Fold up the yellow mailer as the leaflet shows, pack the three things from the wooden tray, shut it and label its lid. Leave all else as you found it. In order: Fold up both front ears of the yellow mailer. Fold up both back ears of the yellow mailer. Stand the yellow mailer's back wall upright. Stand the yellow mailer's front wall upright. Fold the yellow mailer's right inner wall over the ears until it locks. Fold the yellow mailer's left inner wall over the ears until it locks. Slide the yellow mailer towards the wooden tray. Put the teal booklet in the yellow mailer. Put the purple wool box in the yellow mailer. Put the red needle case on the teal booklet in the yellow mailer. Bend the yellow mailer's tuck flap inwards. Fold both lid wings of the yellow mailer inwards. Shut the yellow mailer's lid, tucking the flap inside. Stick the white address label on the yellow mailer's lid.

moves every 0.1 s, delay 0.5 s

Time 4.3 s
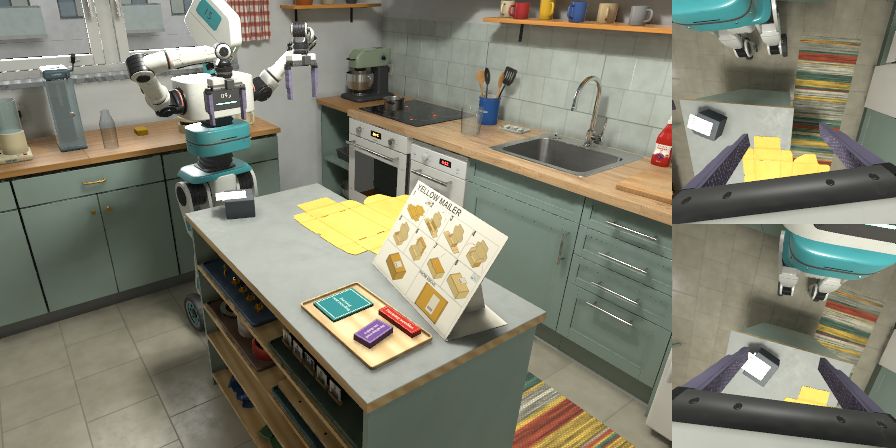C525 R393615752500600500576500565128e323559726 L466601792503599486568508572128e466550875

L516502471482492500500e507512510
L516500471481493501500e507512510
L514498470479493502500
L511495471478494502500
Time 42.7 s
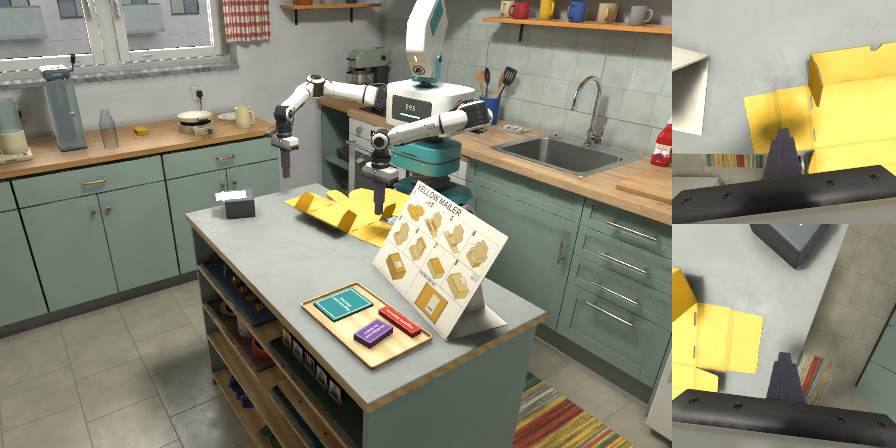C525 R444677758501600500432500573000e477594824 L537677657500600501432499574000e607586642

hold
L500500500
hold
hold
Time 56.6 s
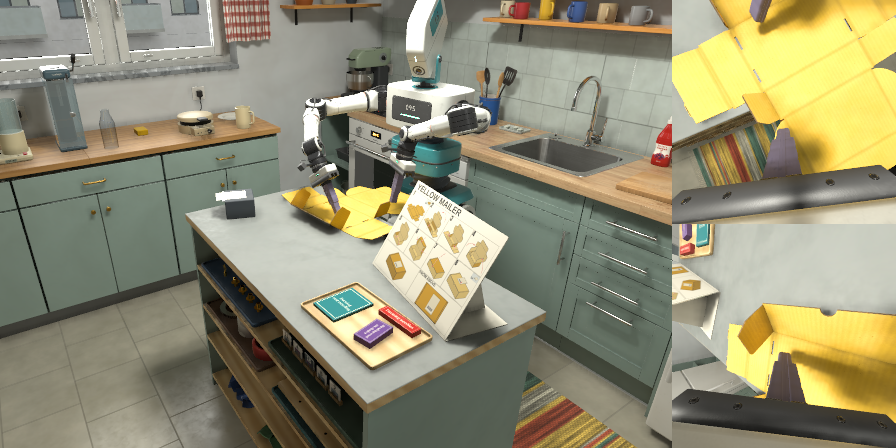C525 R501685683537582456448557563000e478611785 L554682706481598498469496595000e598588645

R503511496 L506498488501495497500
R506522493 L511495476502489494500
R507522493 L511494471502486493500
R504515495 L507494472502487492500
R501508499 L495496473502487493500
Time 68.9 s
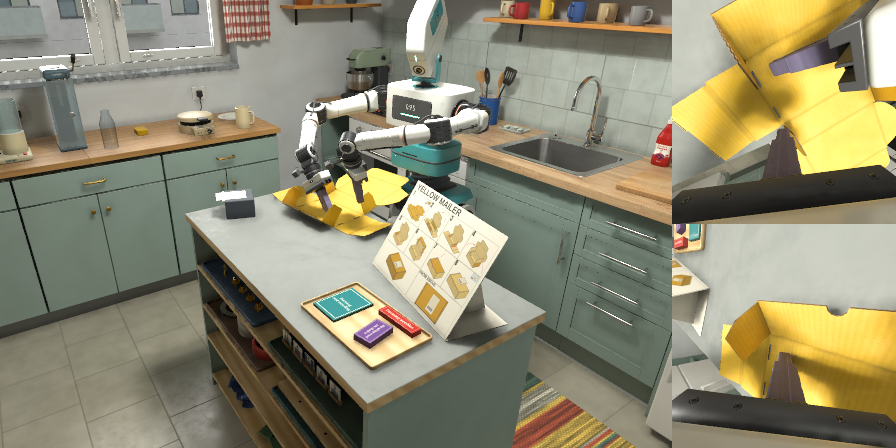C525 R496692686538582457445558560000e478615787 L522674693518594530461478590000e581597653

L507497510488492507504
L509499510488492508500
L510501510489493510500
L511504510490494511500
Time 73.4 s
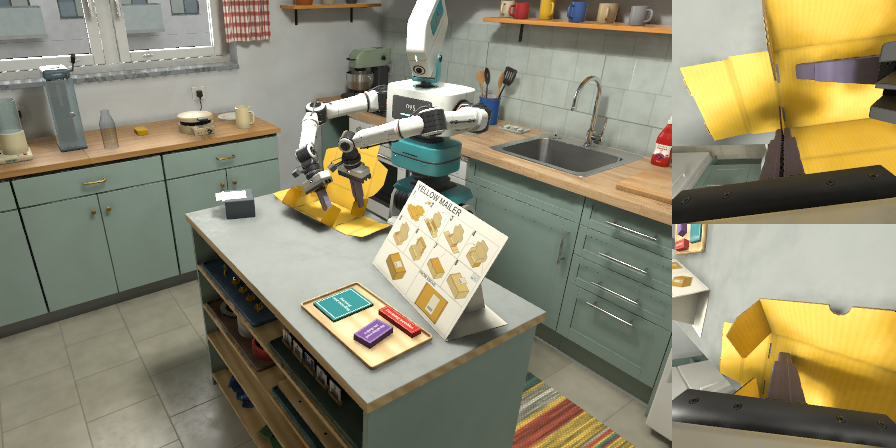C525 R495692686538582456445558560000e478615787 L521682694520596518434500575002e574595659

hold
hold
R503508504499499497500 L495506497501499499500
R503507504495499494500 L495507496503499496500
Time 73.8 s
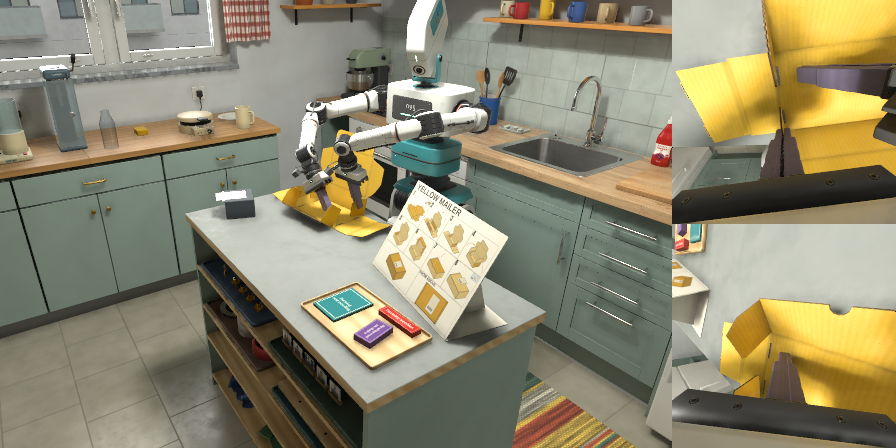C525 R495692686538581456445558560000e478615787 L520682693522596520434500575002e574596660

R503507504494499492500 L495507496504500495500
R503507504495499493500 L495507497504500495500
R503508504498499495500 L495507497503499495500
L496507497502499497500
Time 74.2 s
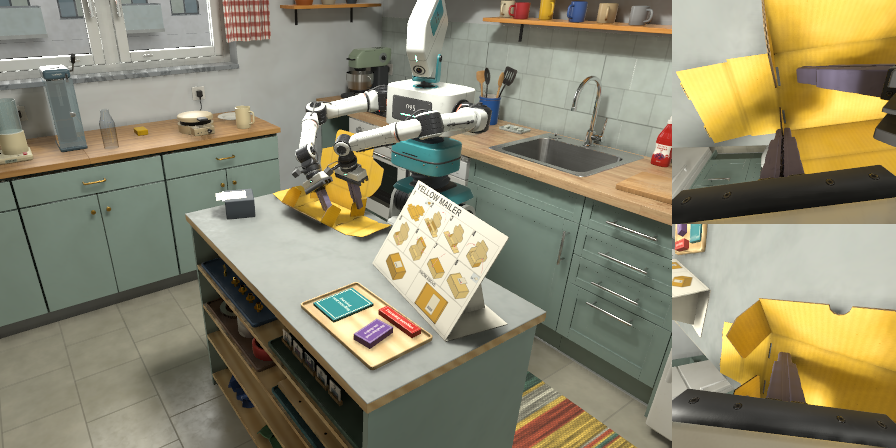C525 R495692686538581456445558560000e478616788 L520682693522595520434500575002e573597660

L497506498501500499500
R504508503502499500500 L497506498499500500500
hold
hold
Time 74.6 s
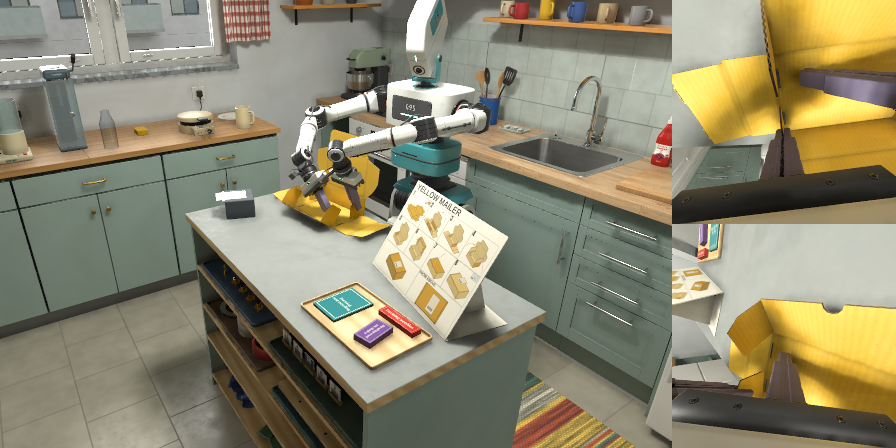C525 R495692686545572447451569552000e478622792 L519683692532590528434500575002e568603665

L498505499499499501500
hold
hold
R491495513508503502500
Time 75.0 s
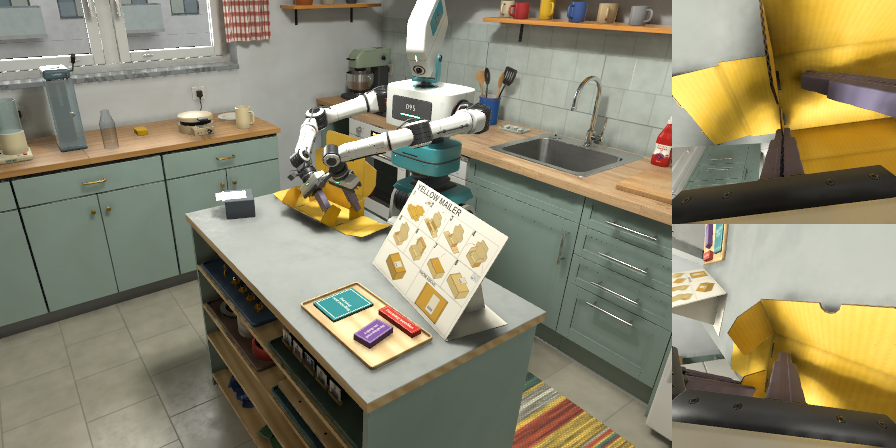C525 R495692686546571447451570552000e478622792 L519684692536588531434500575002e567605667

R478482523514507505500e492463508
R469472528516509507500 L498505499
R470470529517508507500
R470472530518509508500
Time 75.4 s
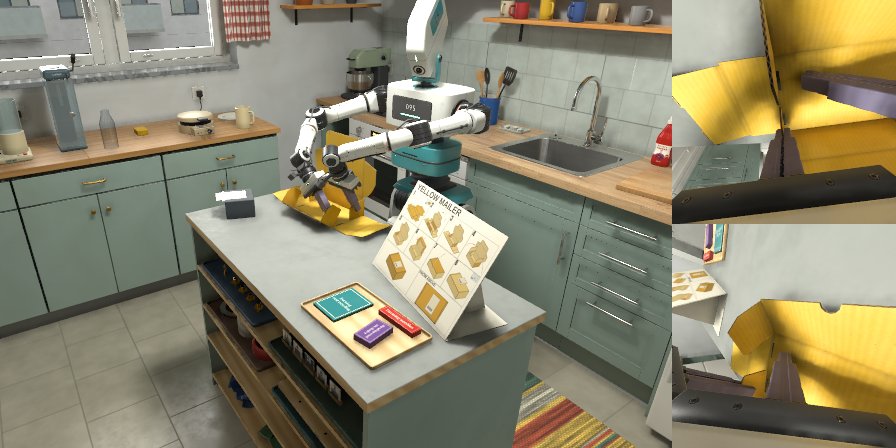C525 R495692686546571447451570552000e478622792 L519684692536588532434500575002e567605667

R469473529519510509500
R469475526519511509500 L499505499498500501500
R469476522518513509500
R468479522517514509500
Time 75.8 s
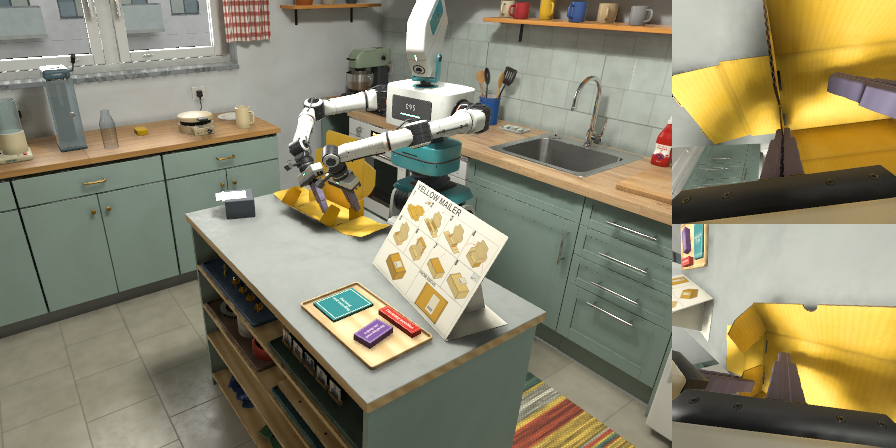C525 R486683696535583457453555569000e476606796 L518684692536588532434500575002e567605668

R467483523516514509500
R469495522514513509500
R472507520511512508500
R485513514507507505500
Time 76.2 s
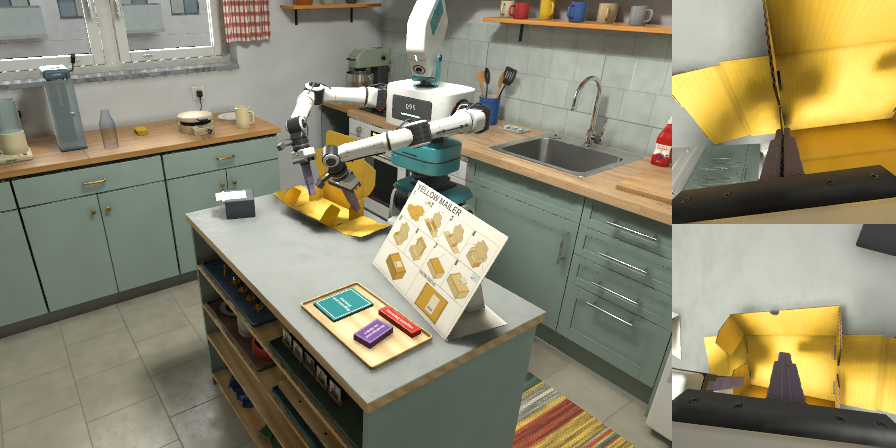C525 R473672708518596477460529587000e477592795 L518684692536588531434500575002e567605668

R499514509e500500500
R510511510501500499500e499498507
R516508514502500498500
R519512517503500496500
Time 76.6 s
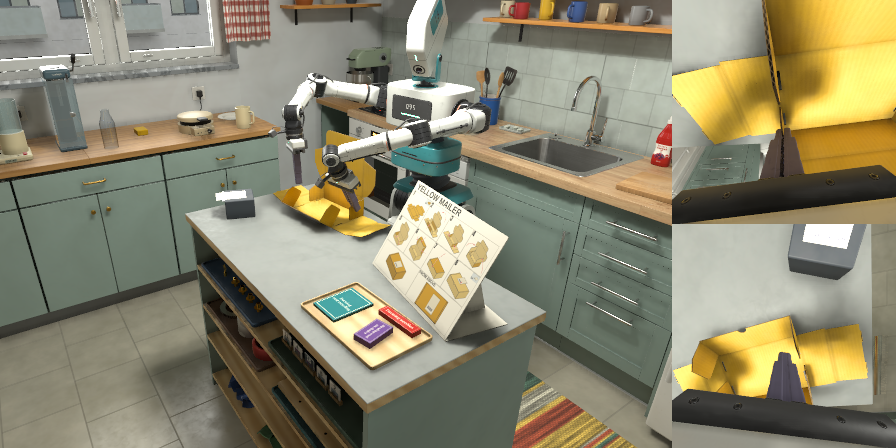C525 R460667717503600496477504597000e478586791 L518684692536588531434500575002e567605668

R519515517504500495500
R518518516505500495500
R515519514505500495500
R510515508504500495500
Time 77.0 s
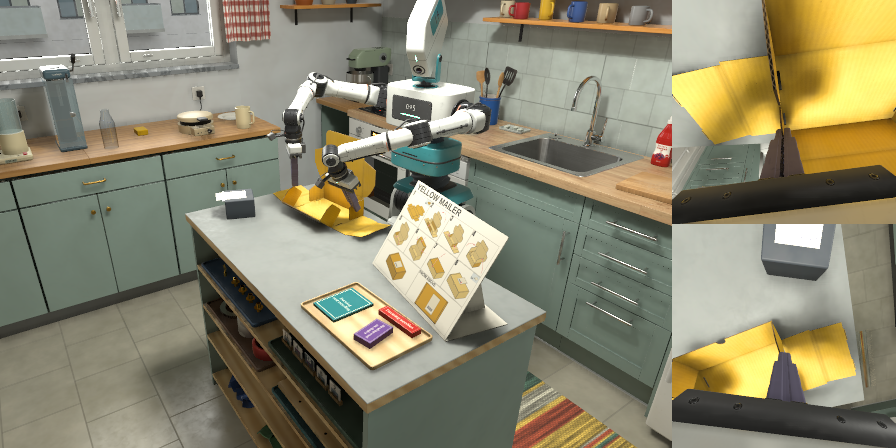C525 R460671722501600500482500598000e478585793 L518684692535588531434500575002e567605668

R505511504503500496500
R502510501
R501510499
R501508499
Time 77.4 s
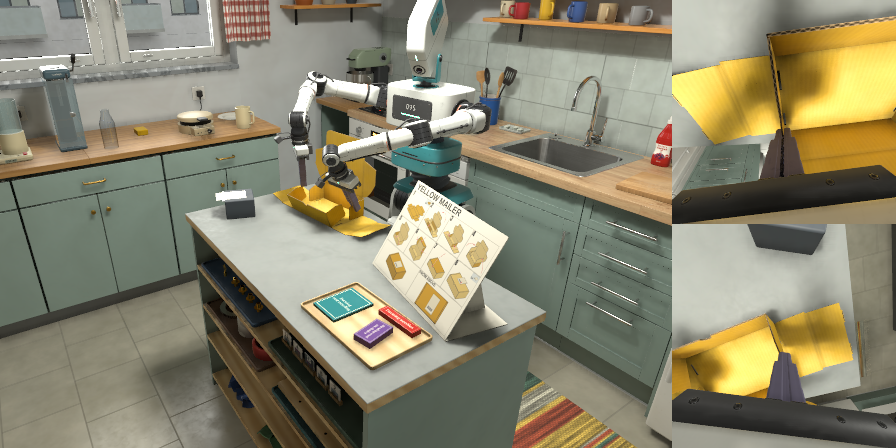C525 R468675729506600506482495598000e477587796 L518684692535588531434500575002e567605668

hold
R500506499
hold
L500505499499500501520
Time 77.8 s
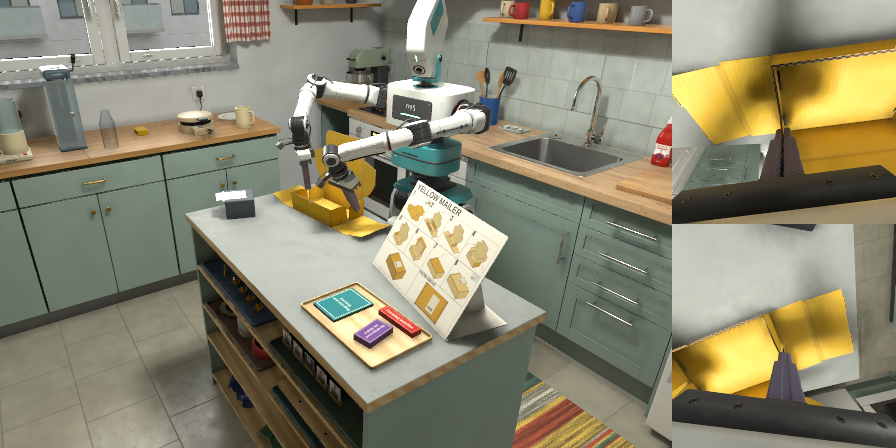C525 R471678731510599509481493598000e477589795 L518684692535588531434500575002e567605668

L500503499
L499500499498500501500
L497493497495500504500
L496484496493500507500
L497477497492500510500
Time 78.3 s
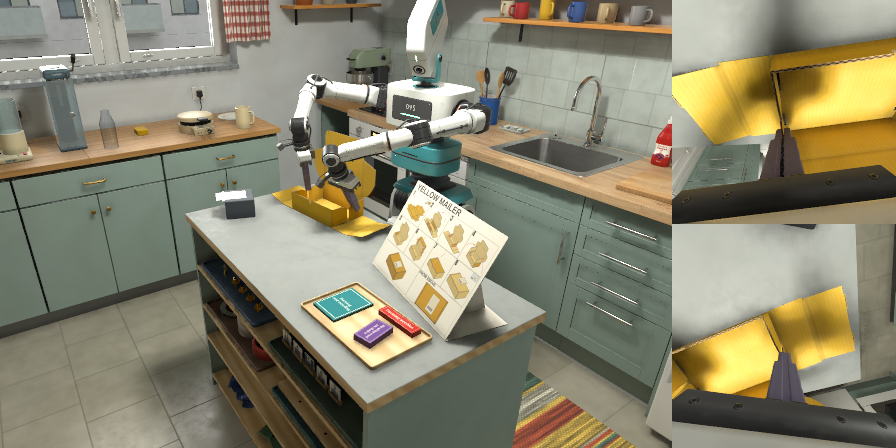C525 R471679731510599509482493598000e477589795 L518684692535588531434500575002e567605667

L498476498492502511488
L499483496496508513500
L499493492501514516478
L502499485504515517500e533494474
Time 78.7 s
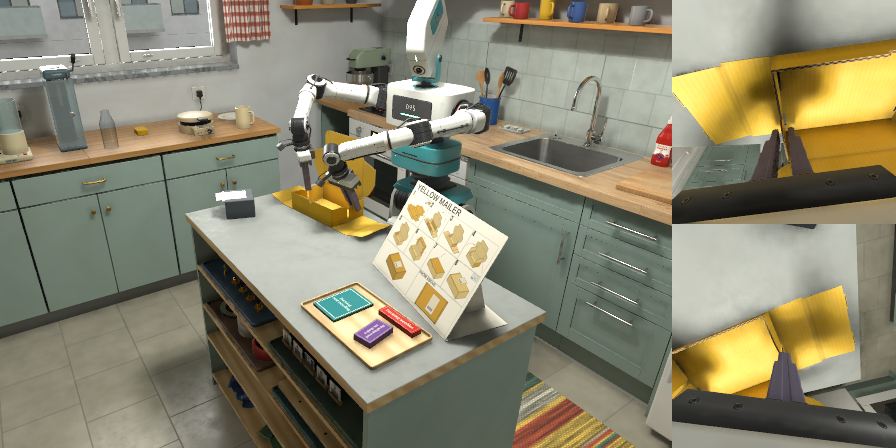C525 R471679731511599509481493598000e477589794 L517681691531591528433500575022e569600665

L507502479503511515500
L514506471502503510500
L520509464502496506500
L523512461501492504500
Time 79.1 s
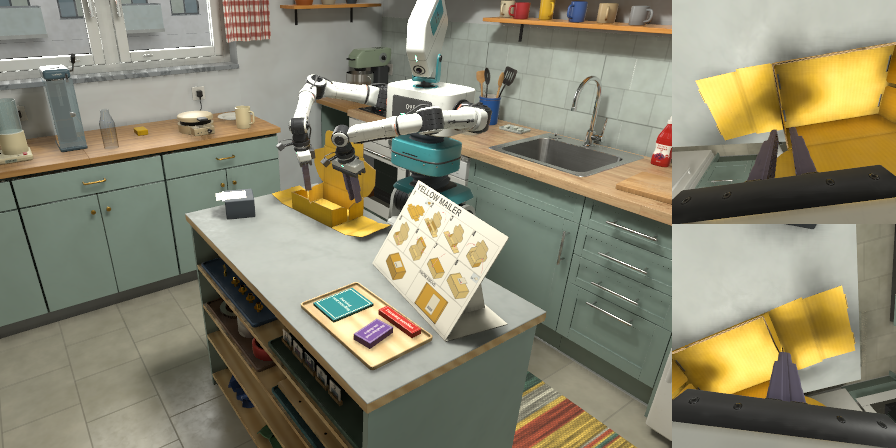C525 R471679731511599509481493598000e477589794 L517673689515597518440495580014e579591656

L523512461501492504500
L523511461501492504500
L523511461501492504500
L522513462501492504500
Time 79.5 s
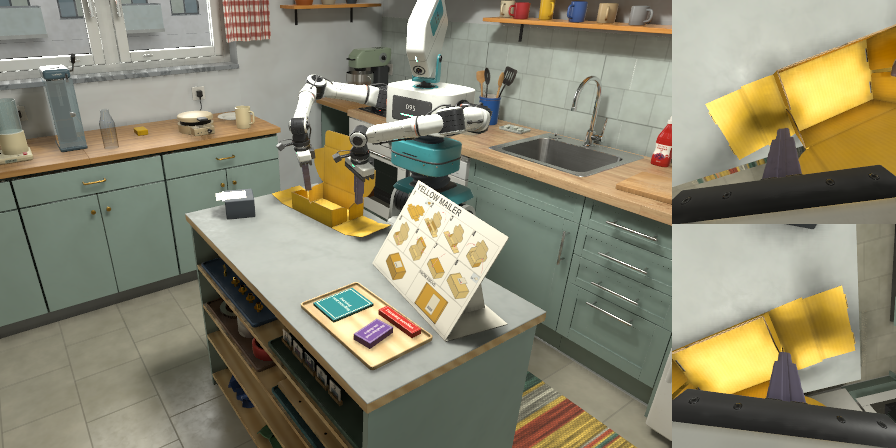C525 R471679731511599509481493598000e477589795 L521674679498598521452481585000e596591645

L519517465501492504500
L508528482503495505500e516512497
L496536499505497505500e502516499
L494525504503499503500e498515499
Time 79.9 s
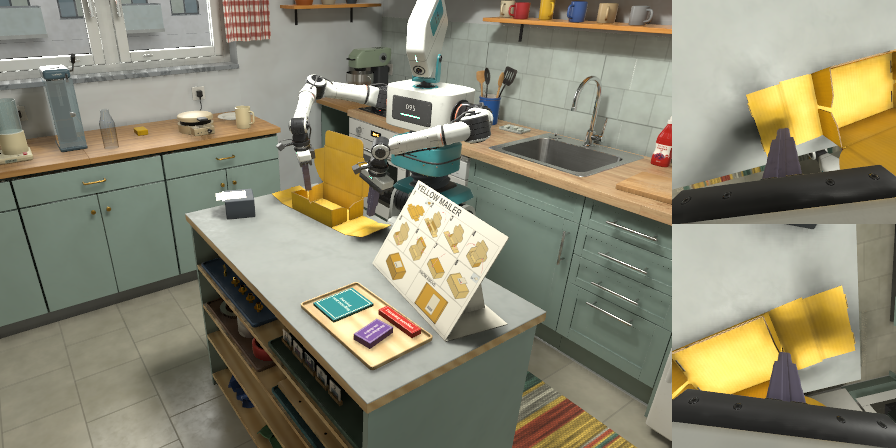C525 R471679731511599509481493598000e477589795 L532679662489597522443476579000e613594639

L497509502e500507500
Le501500500
L500501500500500500500
hold
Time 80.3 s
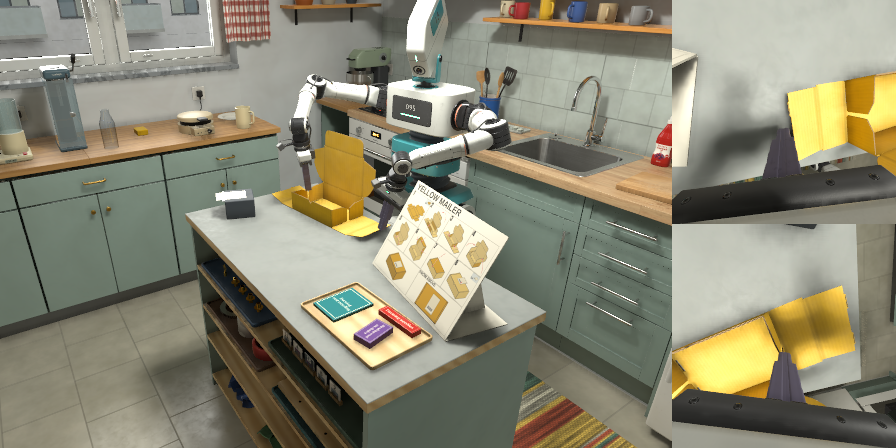C525 R471679731510599509481493598000e477589795 L538689651480595524438468572000e621600637

L499500501
L495498504501500501500
L491495508502500502500
L490484511504500503500
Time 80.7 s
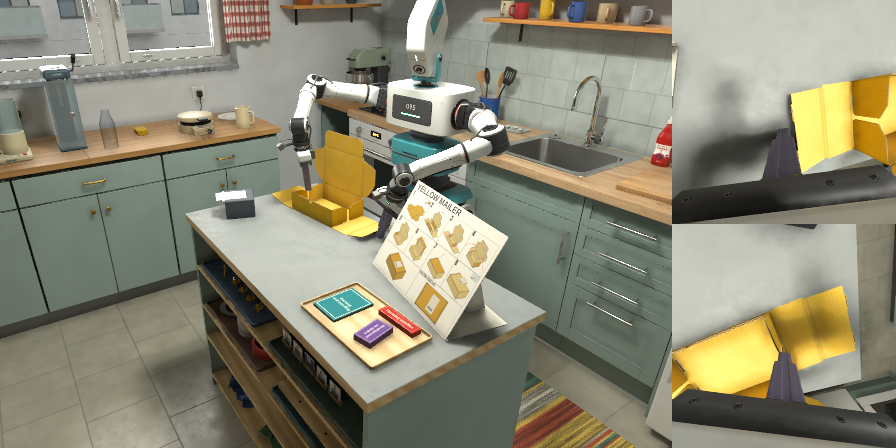C525 R471679731510599509481493598000e477589794 L536693652478594526438466571000e622602637

L489473512506500505526
L488469513508500506500
L487471514510500506540
L485476518511501505540
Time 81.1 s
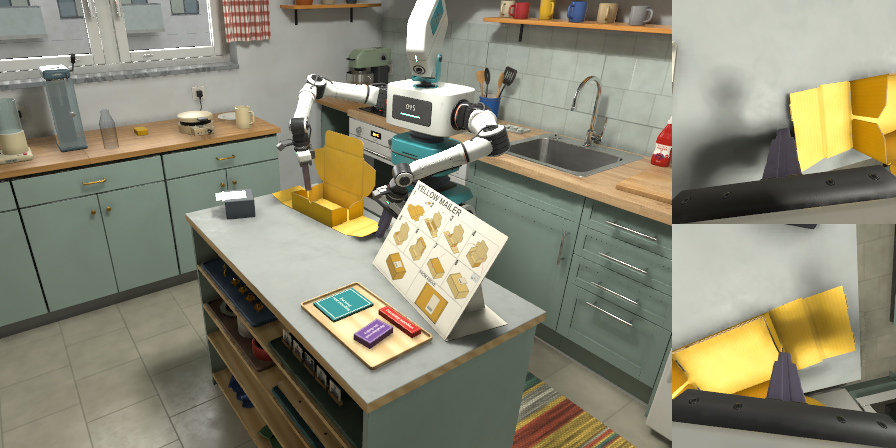C525 R471679731511599509481493598000e477589794 L535692653476593527439465571000e621602637

L481480523511502502540
L476486529510502499530e474499503
L472491532508502497512
L470498534505502496500
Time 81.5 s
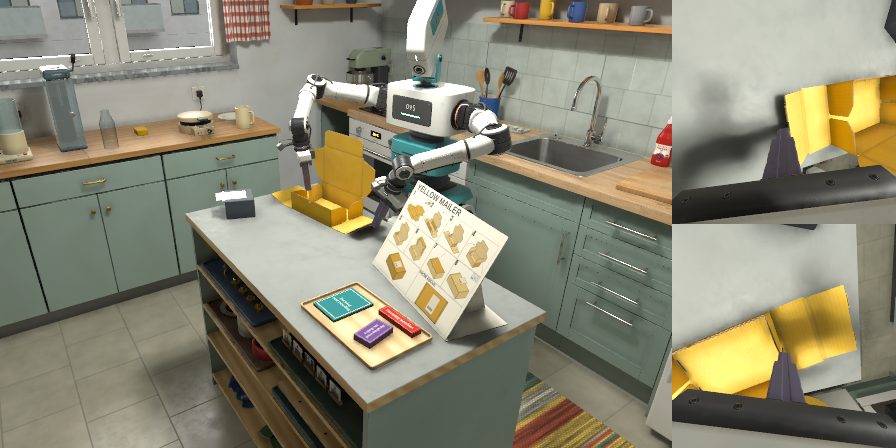C525 R471679730510599509482493598000e477589794 L531681658470589535442454567009e624601637

L470503533503501497495
L475507527500500497500
L482508520498500497500
L489507511
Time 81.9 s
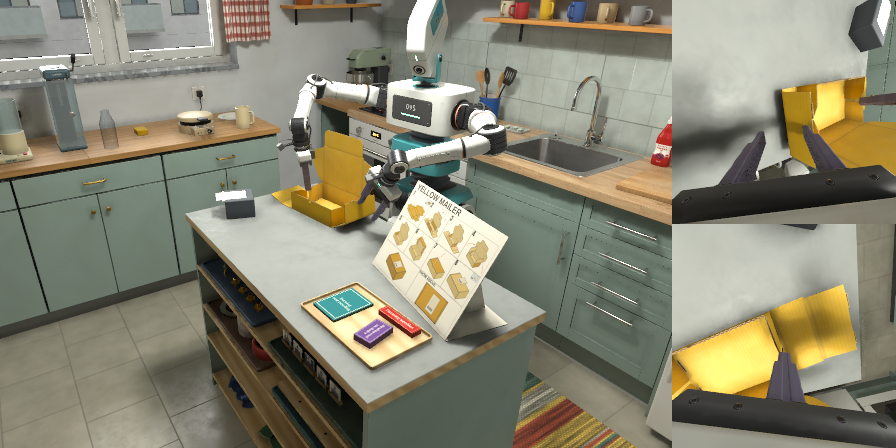C525 R471679730510599509482493598000e477589794 L523673668470582549444443560071e614602638

L495505504
hold
L499501500
hold
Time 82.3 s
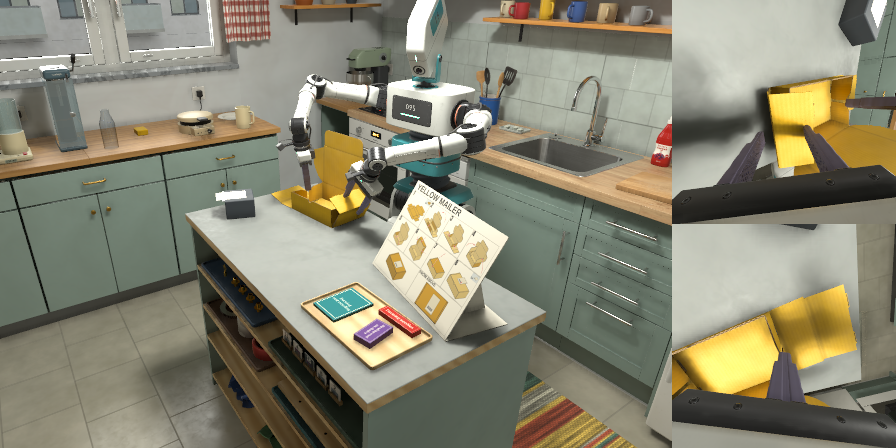C525 R471679731510599509481493598000e477589794 L511674681475582551442445560066e600602642

hold
hold
L492507508497500498496
L485514515495501495500
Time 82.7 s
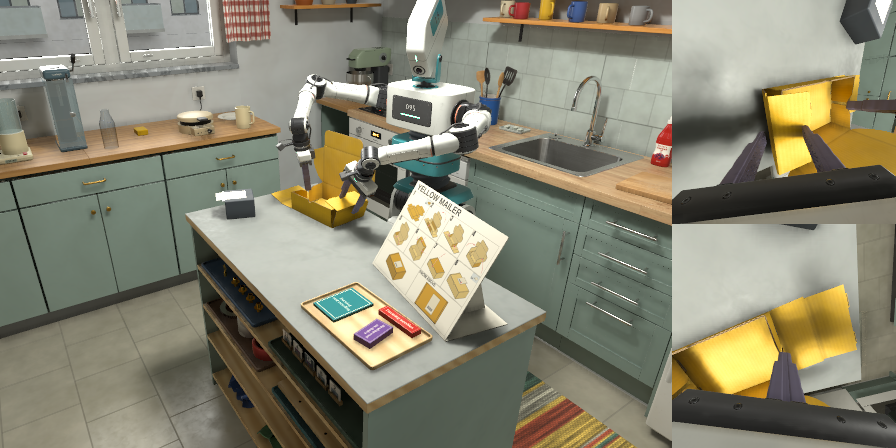C525 R471679731510599509481493598000e477589794 L510675683475583551442445560066e599603642

L487518513491501492500
L494519504487501489494
L499516499486502488500
L501514497486502488486
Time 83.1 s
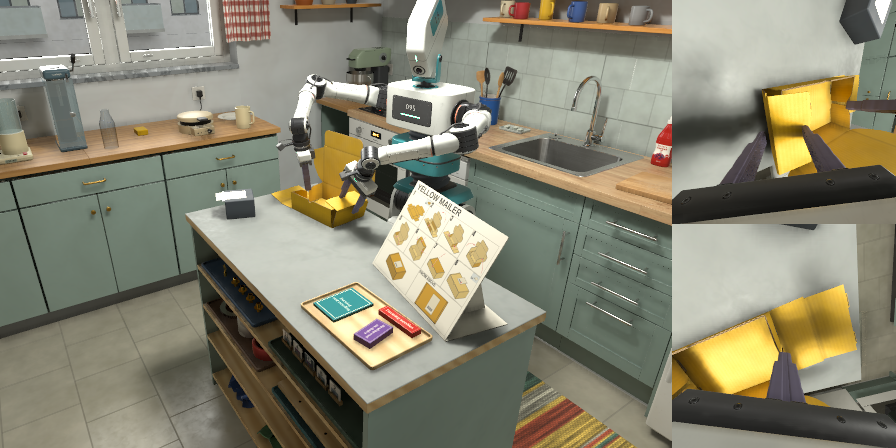C525 R471679730510599509481493598000e477589794 L509676685476583550441447561066e597602643

L503511495486501488500
L503508495487501489490
L502506495488501490500
L501503497490501491497
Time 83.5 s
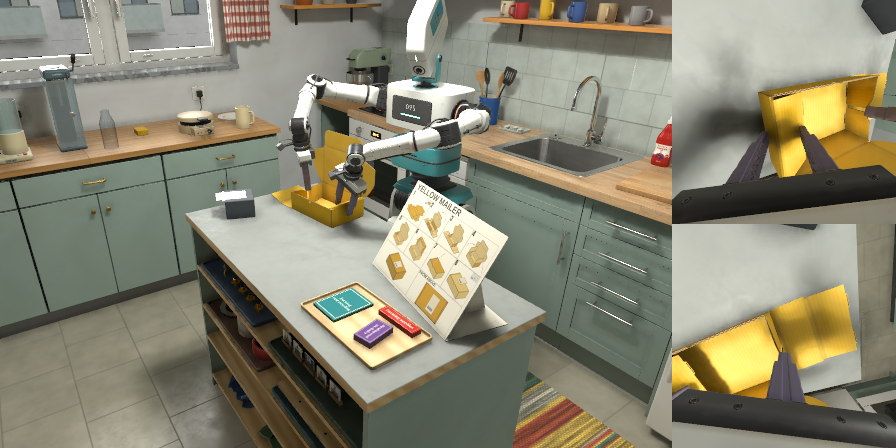C525 R471679731510599509481493598000e477589794 L505683688490593535436466569056e583599651

L502502497492501494500
L503503495495500496500
L503503495
L503503495
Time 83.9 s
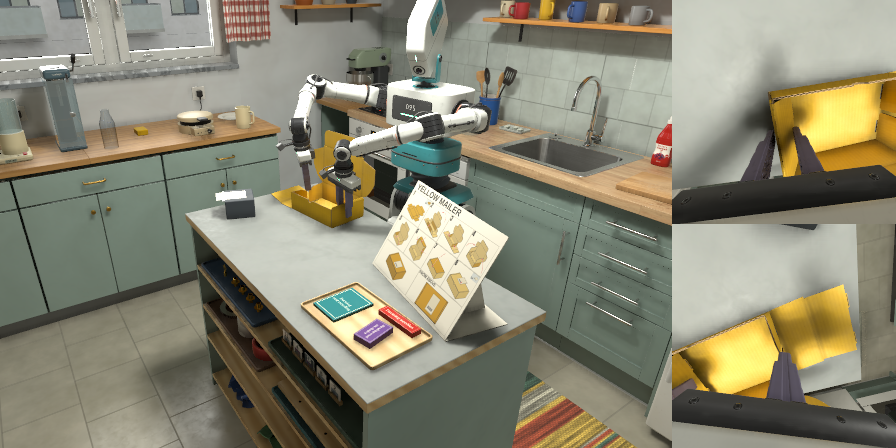C525 R471679731510599509481493598000e477589794 L507687686506598517434491575033e572597661

L503503496499500499468
hold
hold
hold
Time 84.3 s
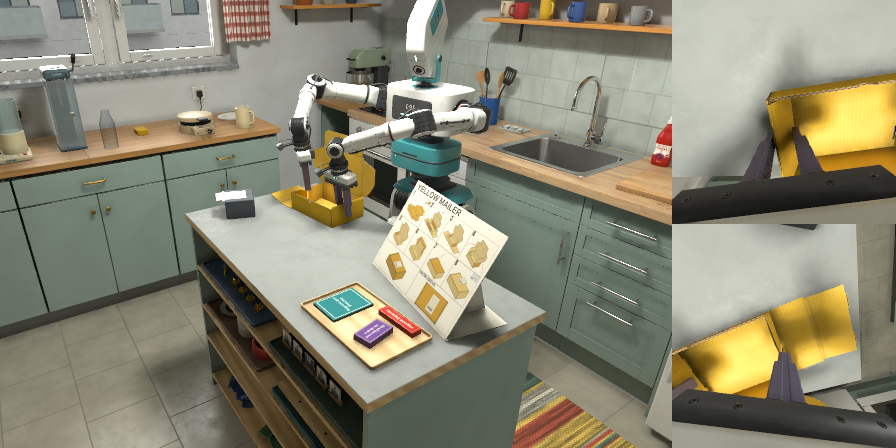C525 R471679731510599509481493598000e477589794 L507687686512599509434501575032e569596666

hold
L499502500
L500502500
L500502500
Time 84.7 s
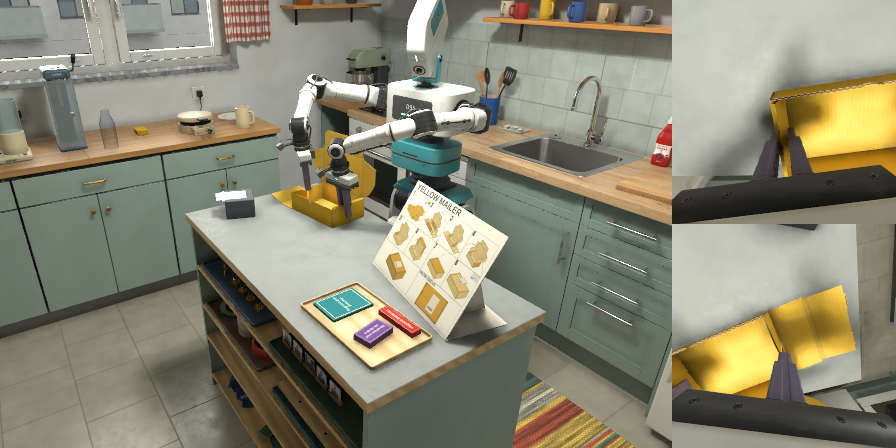C525 R471678730510599509482493598000e477589794 L508687684512599509434501575014e570596665

hold
hold
hold
hold
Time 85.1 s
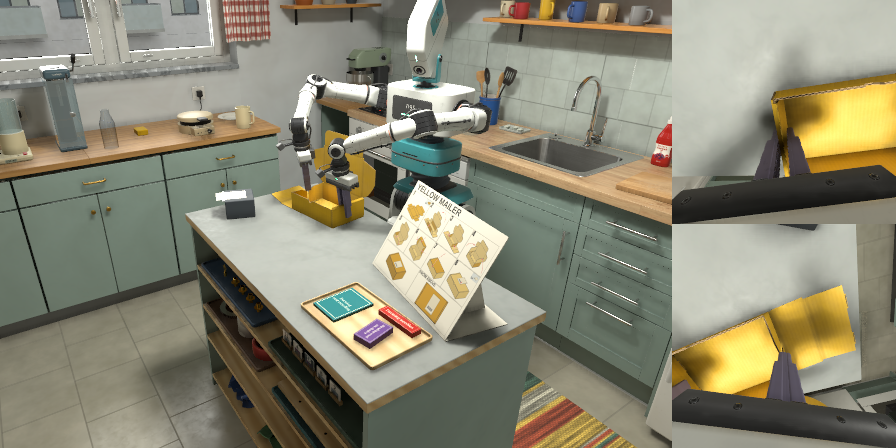C525 R471679730510599509482493598000e477589795 L508687684512599509434501575011e570596664

hold
hold
hold
hold
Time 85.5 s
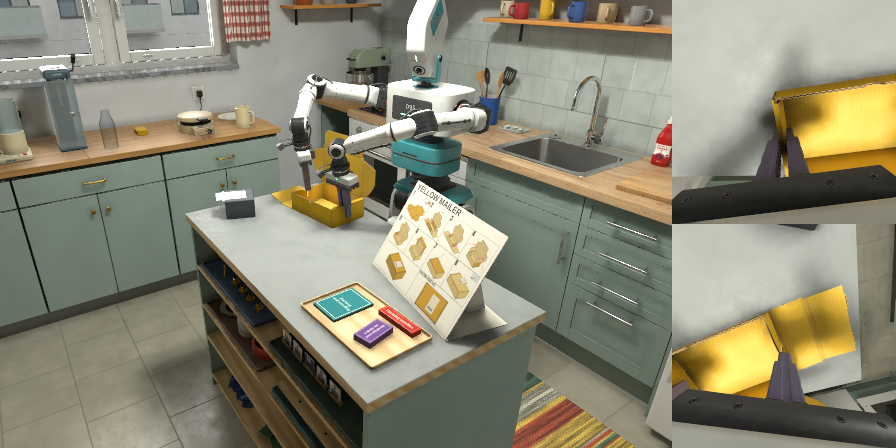C525 R471679730510599509482493598000e477589795 L508687684512599509434501575010e570596664

R501488498498498499500 L500502501500500500500
R502472494495495498500 L500501501501500500500
R503472485489491496500
R505486478484486494500
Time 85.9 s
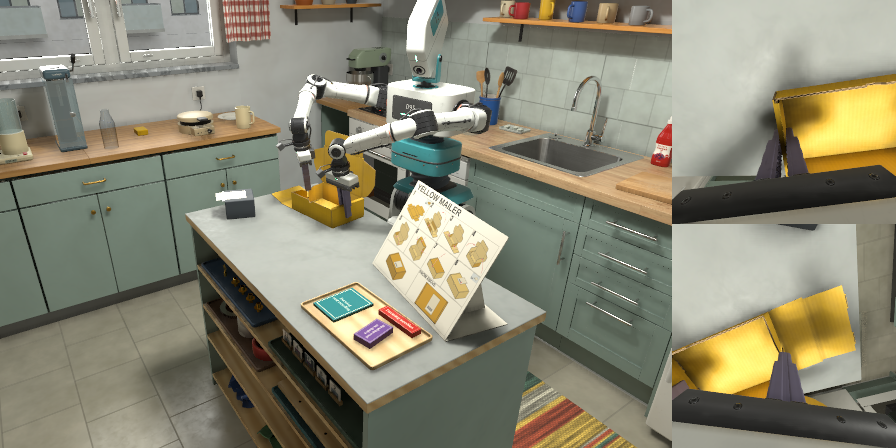C525 R471679730510599509482493598000e477589795 L508687684512599509434501575009e570596664

R506496475481484493500
R507500474480484493500
R509502472479486493500
R511505469479488493500
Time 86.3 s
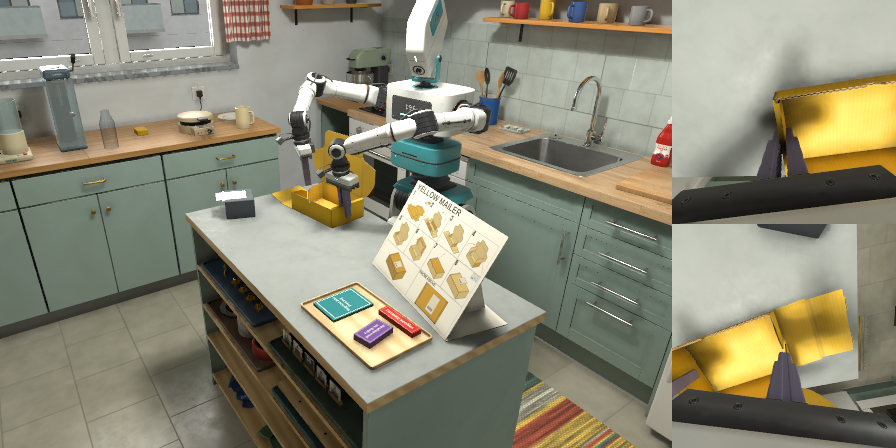C525 R472670727513599502474502597000e477586798 L508687684512599510434500575008e570596664

R515510465480494491500
R520516463481499490500e498527498
R522519463483504490500
R522520463485507490500
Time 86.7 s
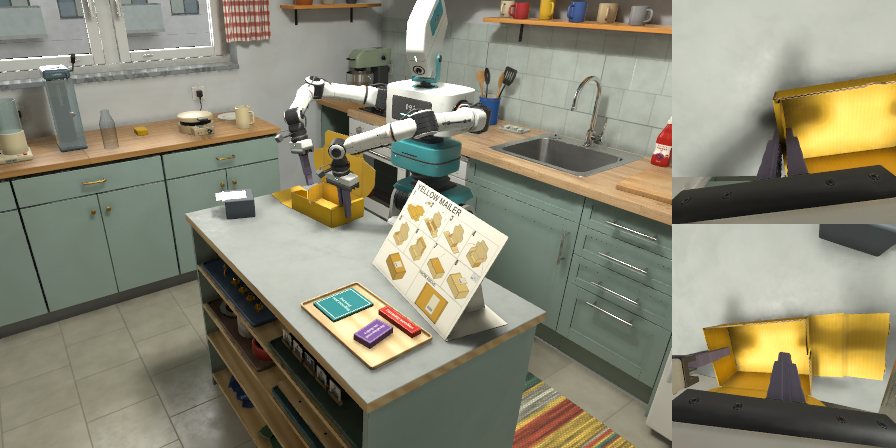C525 R475669716525594477455532583000e476593803 L508687684512599510434500575008e570596664

R522521463485507489500
R522521464486507490500
R522524468490506493500
R522525472494503496500
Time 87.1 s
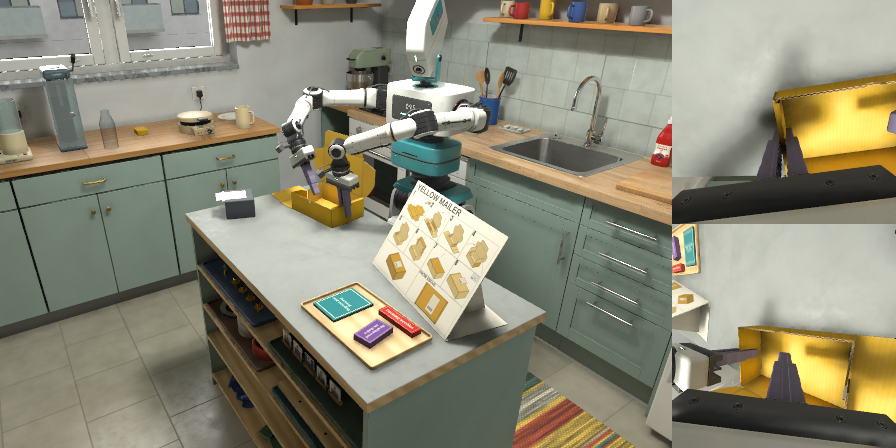C525 R483675700538580454458559569000e475605803 L508687684512599510434500575008e570595664

R518519479
R512511486
R506505493500501500500
R502503498
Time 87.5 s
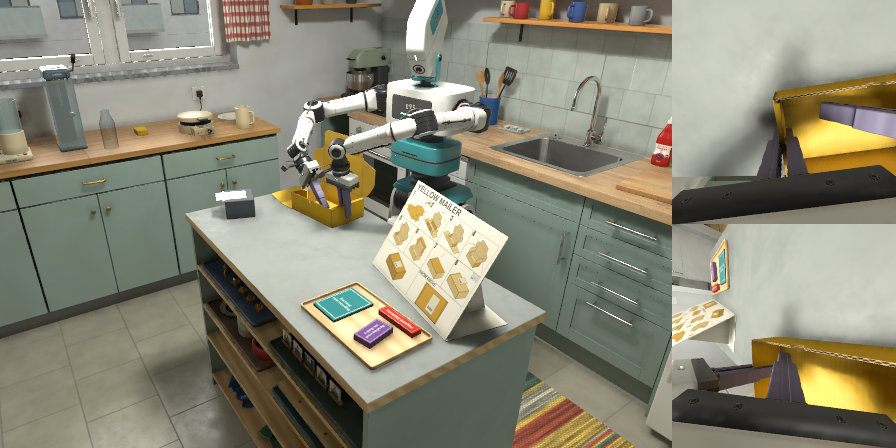C525 R492685685543564437473576559000e477619799 L508687684512599510434500575008e570596664

R501504500
R500506499
R500505499
hold
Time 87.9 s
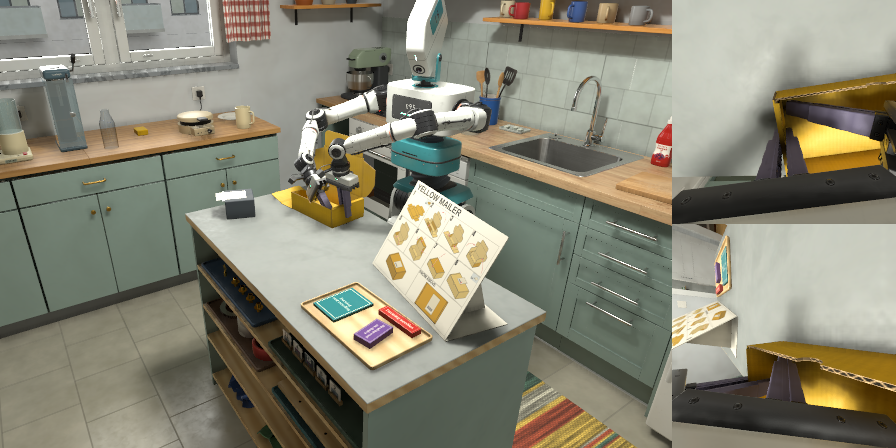C525 R497690679543562435475578558000e479624793 L508687684512599510434500575008e570596664

hold
R500504500 L500501501501500500516
hold
hold
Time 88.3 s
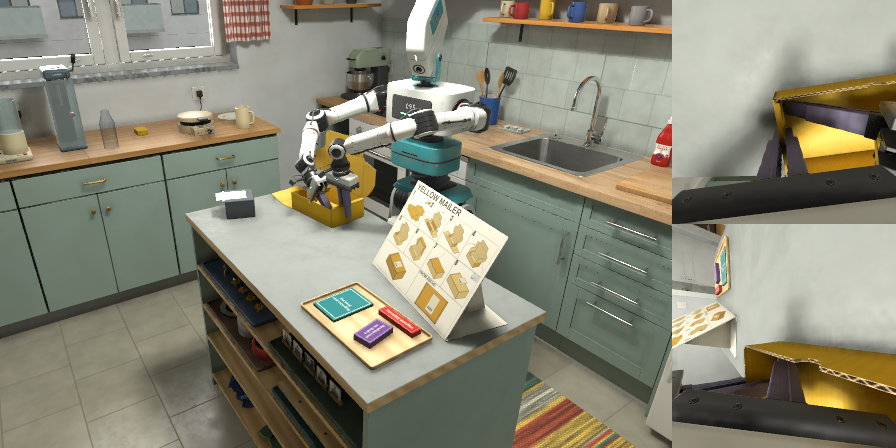C525 R498691679543562434475578557000e479625793 L508687684512599510434500575008e570596664

hold
hold
hold
L500491499
L501475498
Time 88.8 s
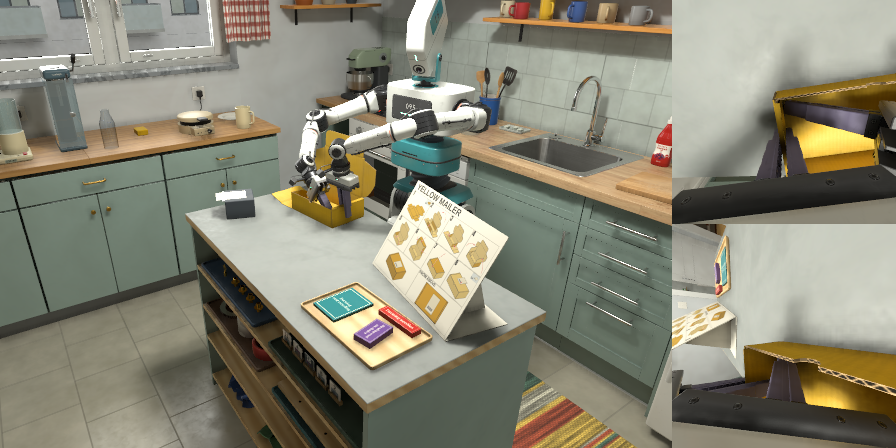C525 R498691679543562434475578557000e479625793 L509687684512599510434500576025e570596664

L501464497
L500462498
L497473503
L492490510
L491500511
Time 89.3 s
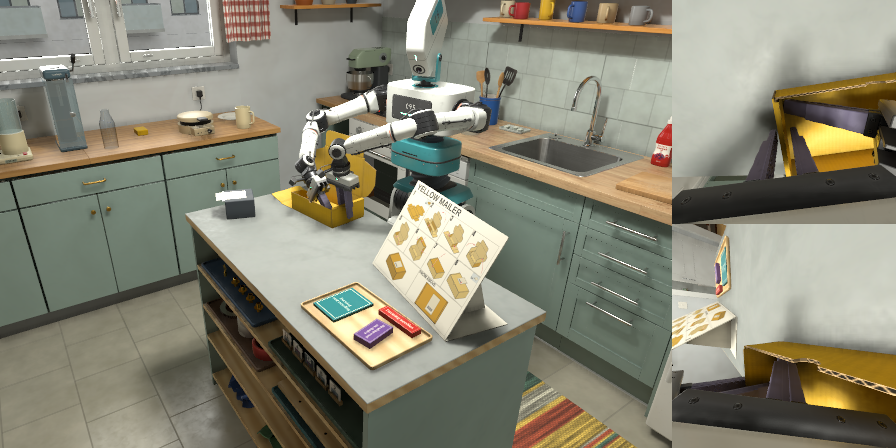C525 R498691679543562434475578557000e479625793 L509684684512599511434500575024e571593663

L495502506
hold
hold
L498503500
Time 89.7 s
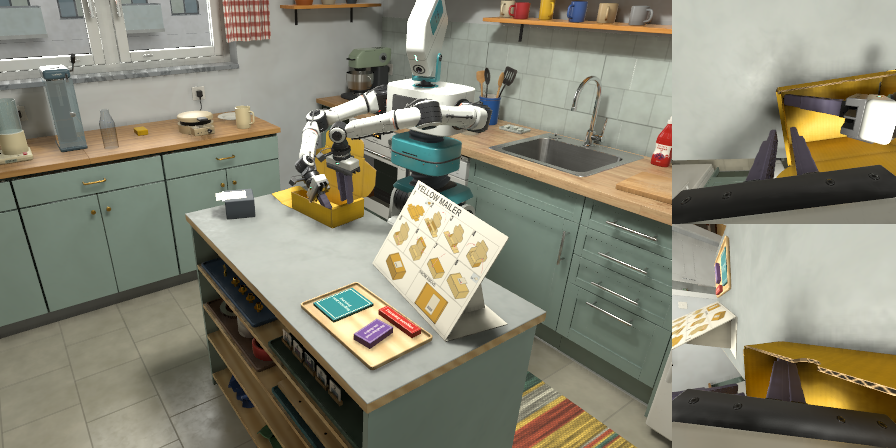C525 R498691679543562434475578557000e479625793 L508671684511599510434500575024e571588664

L498506500
L499509500
L499510500
L499512500
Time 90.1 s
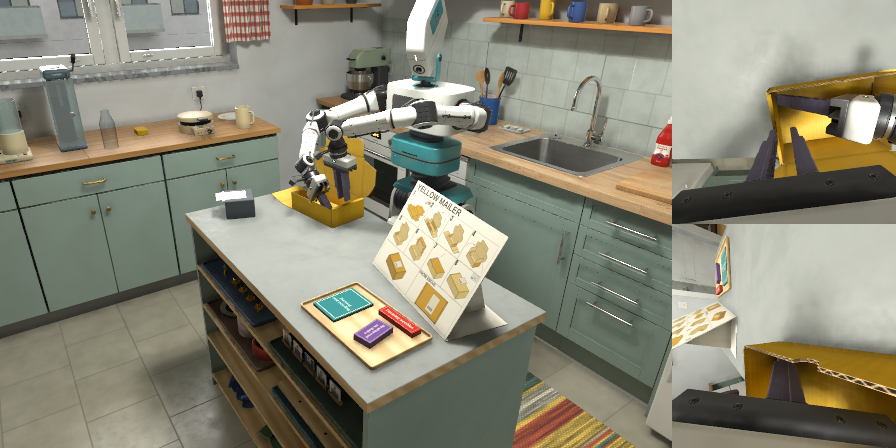C525 R498691679543562434475578557000e479625793 L506671687512599511434500575024e570588666

L499516500500500500500
L499520499e497508502
L500524499e498508501
L500524499e499510499
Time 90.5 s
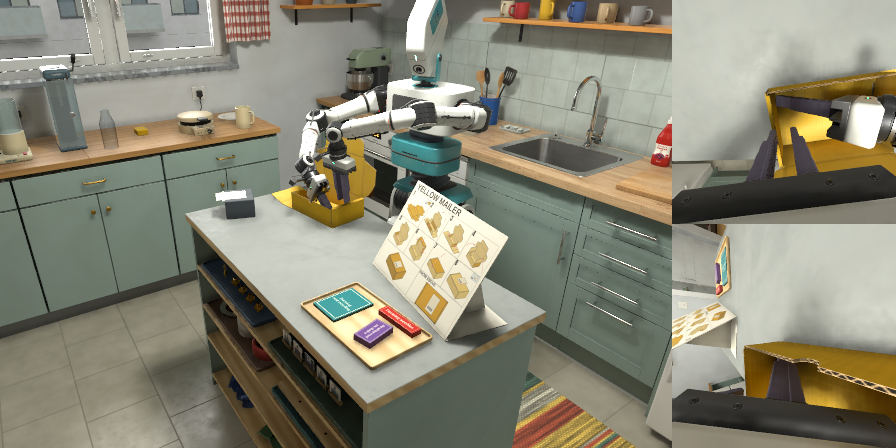C525 R498691679543562434475578557000e479625793 L506674687512599510434500575024e569590666

hold
hold
hold
hold
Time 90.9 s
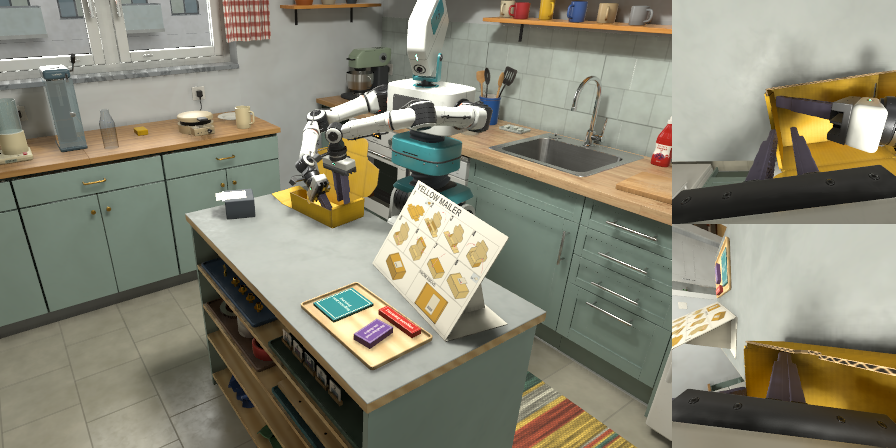C525 R498691679542562434475578557000e479625793 L506674687512599509434501575025e569589667

L500523499
hold
hold
hold
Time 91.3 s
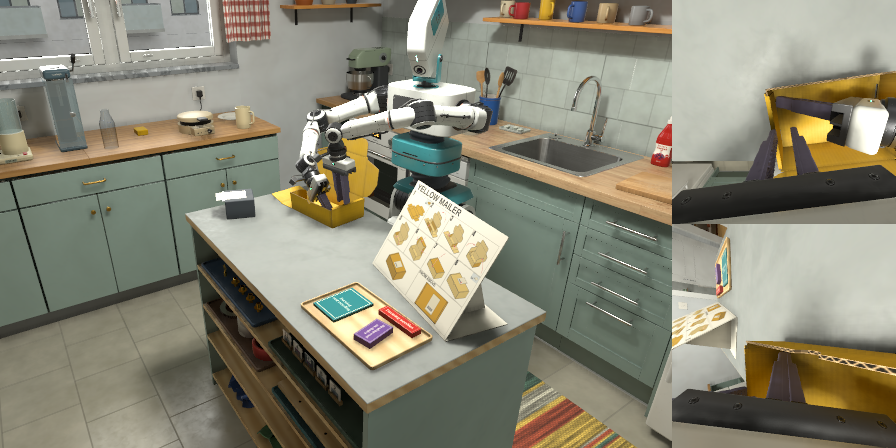C525 R498691679542562434475578557000e479625793 L506674687512599508434502575025e568589668

hold
hold
hold
hold
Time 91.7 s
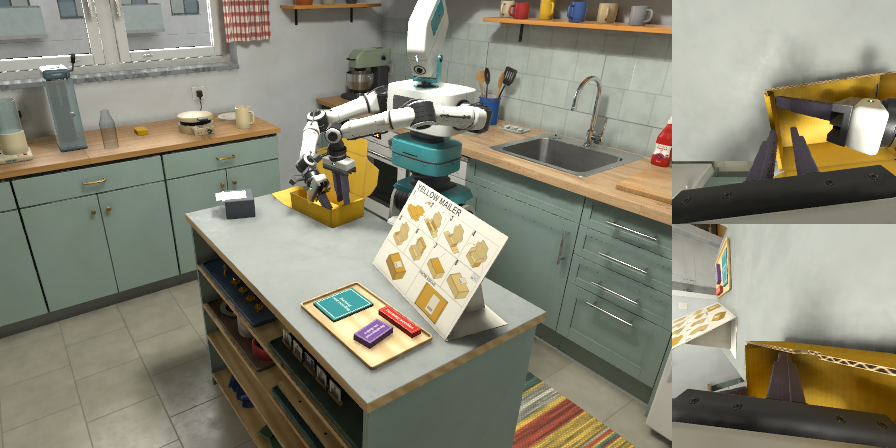C525 R498691679542562434475578557000e479625793 L505674687512599508434502575025e568589668

hold
R501501499 L500515499
R501498499 L500509499
R502498498 L500507499
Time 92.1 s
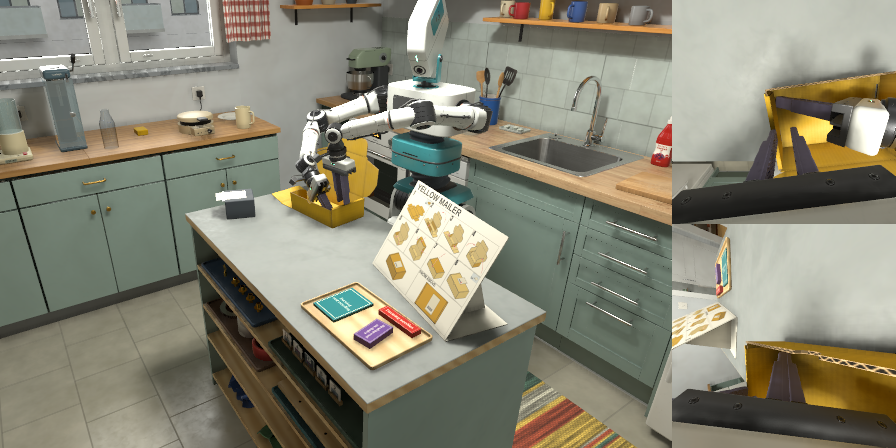C525 R498691679542562434475578557000e479625793 L505675687512599508434501575025e568589668

R502498497
R502498496
R502498496
L499509499
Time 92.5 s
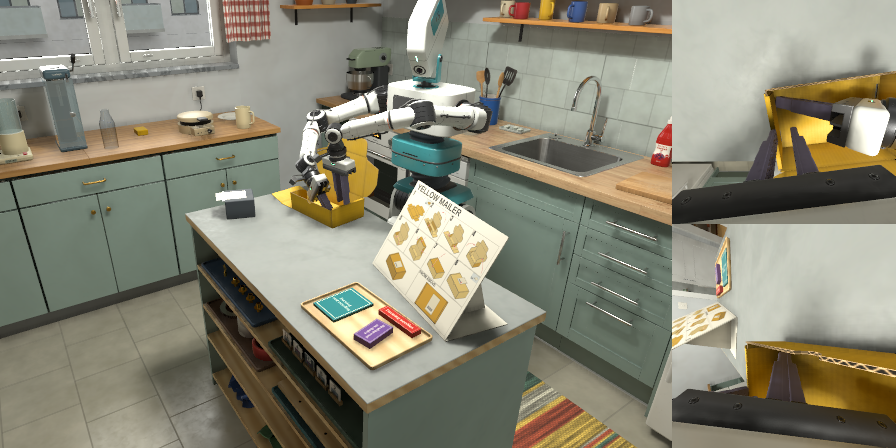C525 R498691679542562434475578557000e479625793 L505674687512599509434502575025e568589667

L499510499
hold
L500511499
hold
